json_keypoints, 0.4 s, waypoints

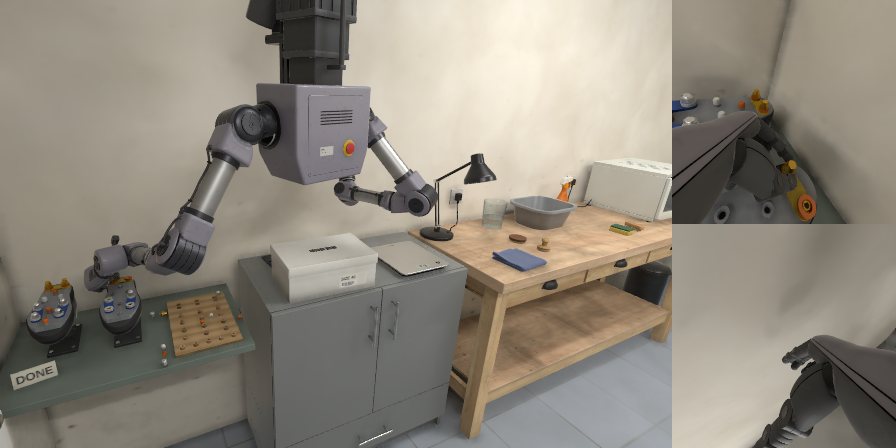R 237 -423 567, 2 -73 68, 82 40 41, 96, tips 15 -12 123, 26 105 124, 5 106 125, -16 106 122, -40 102 103. L 469 473 187, 50 -57 -65, -61 -77 20, 5, tips 14 -32 125, 22 -60 126, 5 -44 66, -12 -42 59, -28 -39 53. Base. Camera -842 777 813, 65 -68 -34, -71 -70 3
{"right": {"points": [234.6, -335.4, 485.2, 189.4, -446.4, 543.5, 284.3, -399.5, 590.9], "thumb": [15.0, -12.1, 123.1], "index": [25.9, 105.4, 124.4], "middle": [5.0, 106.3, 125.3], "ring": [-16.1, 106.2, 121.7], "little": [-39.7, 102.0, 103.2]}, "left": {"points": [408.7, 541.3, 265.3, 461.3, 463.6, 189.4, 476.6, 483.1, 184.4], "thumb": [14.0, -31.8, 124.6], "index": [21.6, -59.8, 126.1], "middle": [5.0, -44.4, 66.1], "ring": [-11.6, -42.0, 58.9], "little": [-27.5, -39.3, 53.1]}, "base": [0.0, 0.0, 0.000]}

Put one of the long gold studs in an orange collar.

{"right": {"points": [235.3, -335.1, 485.9, 189.4, -446.4, 543.0, 284.9, -400.8, 590.6]}, "left": {"points": [408.9, 541.2, 260.8, 463.0, 465.7, 184.2, 475.1, 481.1, 180.3], "thumb": [16.3, -36.8, 123.6], "index": [20.6, -53.9, 124.2], "middle": [5.0, -43.5, 66.9], "ring": [-11.4, -41.0, 59.7], "little": [-27.5, -39.3, 54.1]}, "base": [0.0, 0.2, 0.000]}
